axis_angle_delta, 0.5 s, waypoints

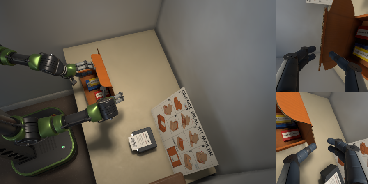R 579 -170 1010, 62 38 -69, 79 -33 52, 29, tips 0 -24 145, 12 22 146, -12 23 147. L 507 12 1043, 93 -5 -37, -37 2 -93, 34, tips 0 27 145, 12 -24 147, -12 -24 146. Base. Camera 406 -577 2106, 24 33 -91, 91 -40 10

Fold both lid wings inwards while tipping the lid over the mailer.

right position: -0.1 0.1 0.0; rotation: -0.68 -0.73 0.00 0.1; gripper: 2.9; thumb: 0.0 -0.1 0.0; index: 0.0 0.0 0.0; middle: 0.0 0.0 0.0
left position: 4.9 11.8 -1.1; rotation: -0.65 0.74 -0.19 31.6; gripper: 3.0; thumb: 0.0 -0.4 0.0; index: 0.0 0.2 0.0; middle: 0.0 0.2 0.0
